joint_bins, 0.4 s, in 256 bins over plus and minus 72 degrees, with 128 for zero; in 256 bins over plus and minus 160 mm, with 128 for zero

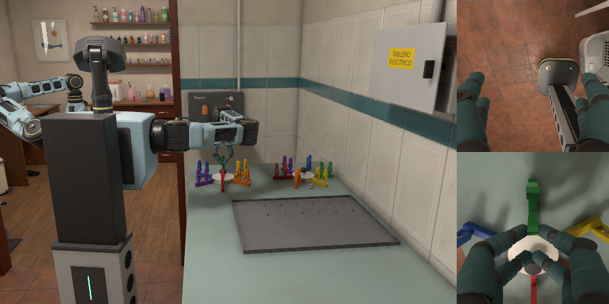R joints 82 57 -79 86 -95 93 -67, 524 -333 74, 0 0 -100, 9 -100 0, 8, tips 19 -12 131, 19 12 131, -19 6 129, -19 -9 129. L joints 140 65 -120 113 114 -97 134, 407 283 225, 0 0 -100, 0 -100 0, 112, tips 19 66 131, 19 -66 131, -19 -66 131, -19 66 131. Torso joints 702. Base. Camera -1050 -517 582, 95 10 -28, 10 -100 -1

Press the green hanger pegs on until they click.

128 128 128 128 128 128 128 30 128 122 129 128 136 130 128 131 129 128 124 128 128 128 128 128 128 128 128 255 128 128 128 128 128 128 128 128 128 128 128 128 128 128 128 128
